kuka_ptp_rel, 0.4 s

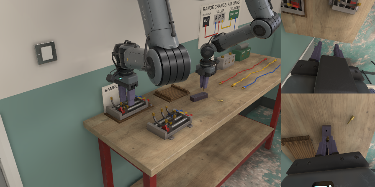R joints -28 19 13 90 -45 -56 -53, 208 -396 82, 0 0 -100, -100 -1 0, 11. L joints -36 13 -16 123 -3 -84 -66, 200 181 205, 0 -1 -100, -100 0 0, 42. Torso joints 772. Base. Camera -528 760 692, 67 -60 -44, -68 -73 -3

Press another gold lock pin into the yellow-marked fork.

R: PTP_REL {A1 -6.23, A2 -4.26, A3 -7.34, A4 15.04, A5 3.88, A6 -9.25, A7 5.33}
R: GRIP(0.0)
L: PTP_REL {A1 0.09, A2 0.02, A3 -0.12, A4 -0.10, A5 0.03, A6 0.05, A7 0.08}
